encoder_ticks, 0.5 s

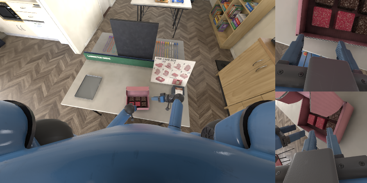R joints 18 -10 100 50 -89 -40, 419 -149 185, 27 71 -65, 46 -69 -56, 25. L joints -38 -16 103 -13 -72 41, 355 60 104, 34 0 -94, 1 -100 0, 72. Torso joints 821. Base. Head 0 63. Camera 91 1 967, 45 0 -89, 0 -100 0
2257,1939,3191,2613,1039,1594,25,1615,1871,3216,1902,1232,2513,72,821,0,0,2048,2048,2765

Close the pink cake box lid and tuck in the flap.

2241,2020,3246,2604,904,1476,35,1616,1872,3216,1902,1232,2512,72,821,0,0,2048,2048,2765
